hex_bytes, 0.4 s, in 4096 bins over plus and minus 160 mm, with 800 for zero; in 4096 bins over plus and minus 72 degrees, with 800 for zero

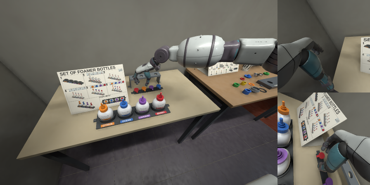R 25 426 555, 0 100 0, -92 0 39, 48, tips 22 24 153, 33 92 154, 9 92 155. L -563 175 257, 0 100 -1, 84 -1 -54, 119, tips 21 14 152, 30 -130 154, 6 -130 154. Base. Head -14 44. Camera 577, 0 69 72, 100 0 0

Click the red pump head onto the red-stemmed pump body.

6C9A41A2E8017FD751996800800800800800800800800800800800800800800800000800800800800800800800800800800800800800800
